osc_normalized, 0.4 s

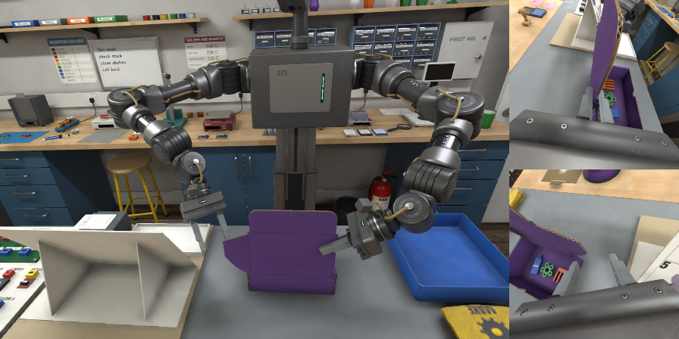R 608 -243 163, 55 35 -76, 50 -87 -4, 55. L 633 33 175, -7 -84 -54, -100 8 0, 7. Base. Camera 1164 -74 673, -88 -9 -47, -7 100 -5

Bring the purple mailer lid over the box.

[0.143, 0.158, 0.020, 0.120, -0.217, 0.389, 0.15, 0.000, 0.000, 0.000, 0.000, 0.000, 0.000, 1.00, 0.000, 0.000, 0.000]
